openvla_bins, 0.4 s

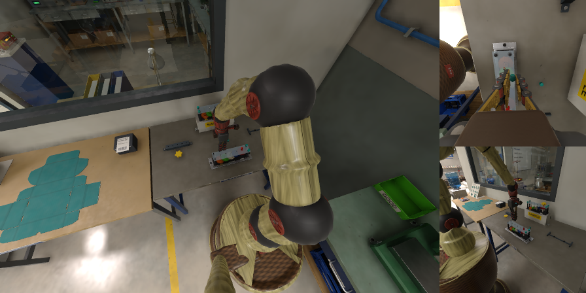R 11 3 892, 1 54 84, -27 -81 52, 13. Base. Camera 891, 0 -54 -84

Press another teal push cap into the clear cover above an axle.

100 163 111 128 128 128 1 128 128 128
